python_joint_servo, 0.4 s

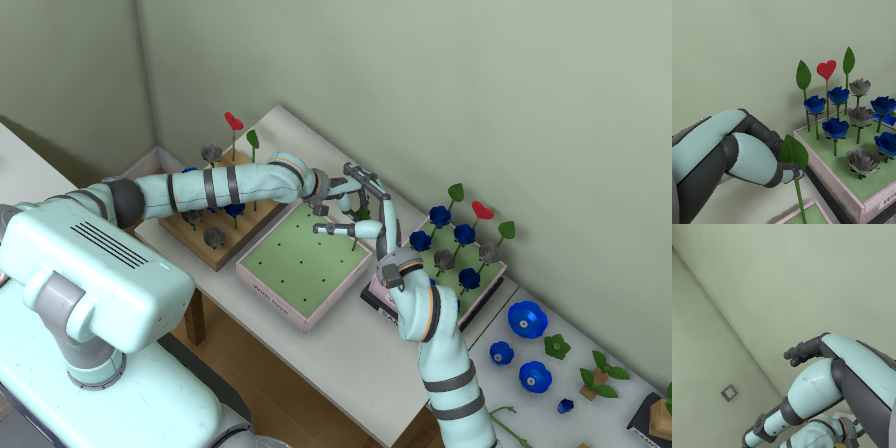R joints 42 59 -14 130 -99 40 -109, 371 -67 591, -24 96 -10, 96 26 12, 81, tips 13 -10 103, 18 89 104, 3 90 105. L joints 43 17 -38 74 50 -50 61, 580 -14 201, 4 -58 -81, -99 8 -10, 1, tips 13 -29 105, 18 -44 106, 3 -42 106. Torso joints 380. Base. Camera -125 -348 1537, 43 23 -87, 63 -77 10
right.servo_j([0.734, 1.031, -0.250, 2.276, -1.723, 0.691, -1.908])
right.gripper.move(0.081)
right.move_thumb(0.013, -0.010, 0.103)
right.move_index(0.018, 0.089, 0.104)
right.move_middle(0.003, 0.090, 0.105)
left.servo_j([0.759, 0.302, -0.660, 1.289, 0.869, -0.865, 1.070])
left.gripper.move(0.001)
left.move_thumb(0.013, -0.029, 0.105)
left.move_index(0.018, -0.044, 0.106)
left.move_middle(0.003, -0.042, 0.106)
torso.move(0.380)
base.move(0.000, 0.000, 0.000)

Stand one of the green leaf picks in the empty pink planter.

left.servo_j([0.760, 0.303, -0.661, 1.285, 0.871, -0.862, 1.067])
left.gripper.move(0.013)
left.move_thumb(0.013, -0.023, 0.105)
left.move_index(0.018, -0.053, 0.106)
left.move_middle(0.003, -0.050, 0.106)
